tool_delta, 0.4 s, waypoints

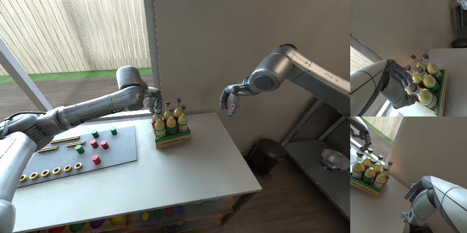R 226 356 461, 0 100 0, -17 0 99, 35, tips 14 25 134, 26 76 136, 7 77 135, -11 44 71. L -95 402 525, 2 100 3, -37 4 -93, 31, tips 15 -27 134, 26 -75 136, 7 -75 136, -11 -43 71. Base. Camera 1486, 0 65 76, 100 0 0

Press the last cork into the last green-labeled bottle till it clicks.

R500498499500500500501t500500500m500501500r500500500 L501483507500500500499t500500500i500501500m500501499r500500500 B500500500
